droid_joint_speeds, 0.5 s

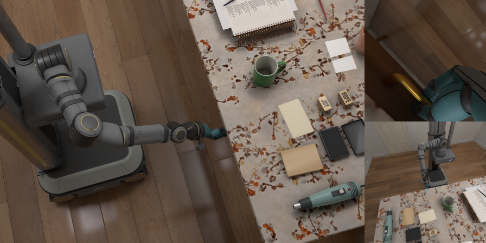R joints 85 86 59 88 49 -1 47, 579 -301 673, 99 0 10, 10 0 -99, 0, tips 13 37 102, 18 40 103, 5 39 102. Torso joints 391. Camera 307 -861 2372, 6 35 -94, 96 -27 -4

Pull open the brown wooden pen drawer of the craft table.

[0.06, -0.78, -0.44, 0.53, 0.25, 0.14, 0.26, 1.00, 0.000, 0.000, 0.000, 0.001, -0.002, 0.000, 0.000, 0.000, 0.000, 0.000]
